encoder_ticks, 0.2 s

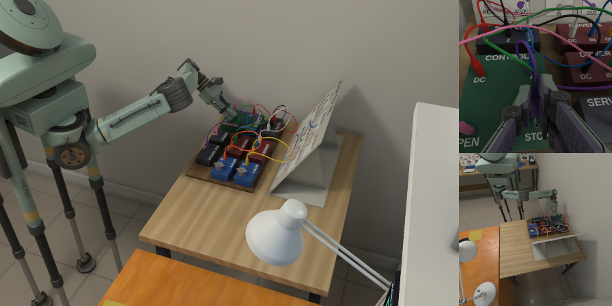R joints -50 110 -110 83 -111 102 121, 434 605 87, 78 8 -62, 12 -99 2, 9. Torso joints 582. Base. Camera 1243 -664 1059, -43 66 -61, 84 54 0
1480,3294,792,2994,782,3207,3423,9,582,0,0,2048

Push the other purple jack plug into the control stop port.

1478,3290,790,2996,780,3207,3427,0,582,0,0,2048
